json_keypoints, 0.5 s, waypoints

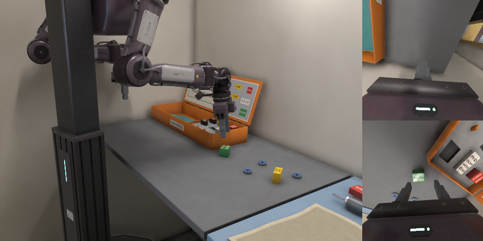R 321 -307 890, 6 -13 -99, 90 44 0, 59. L 255 222 952, 0 0 -100, -100 9 0, 0. Base. Camera -625 -993 1278, 69 67 -29, 70 -72 1
{"right": {"points": [313.6, -292.2, 1008.8, 285.5, -324.5, 889.9, 356.9, -289.9, 890.1]}, "left": {"points": [255.0, 222.1, 1071.8, 245.2, 223.0, 951.8, 265.1, 221.3, 951.8]}, "base": [0.0, 0.0, 0.000]}

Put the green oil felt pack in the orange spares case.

{"right": {"points": [303.5, -301.3, 991.7, 274.4, -332.7, 872.8, 347.1, -301.1, 873.1]}, "left": {"points": [255.0, 221.7, 1071.8, 243.6, 222.9, 951.8, 266.8, 220.9, 951.8]}, "base": [-0.1, 0.1, 0.000]}
